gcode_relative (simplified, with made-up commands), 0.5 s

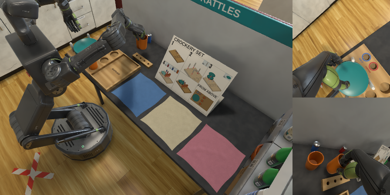R 619 -109 947, 8 -4 -100, 85 -51 9, 0, tips 16 40 125, 24 55 125, 7 54 126, -10 43 56, -22 42 51. L 350 228 969, 11 -64 -76, 1 -77 64, 67, tips 15 -6 125, 21 -88 125, 4 -88 125, -12 -88 122, -27 -90 109. Base. Camera -18 -945 1753, 37 44 -82, 77 -64 0

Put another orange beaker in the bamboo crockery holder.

T1 G91 G1 X-60.5 Y27.4 Z4.3 A-0.1 B0.1 C-2.2 S0.0
T1 M100 (thumb) 0.2 2.1 -1.2
T1 M100 (index) -0.4 -1.1 0.0
T1 M100 (middle) 0.1 -1.0 -0.9
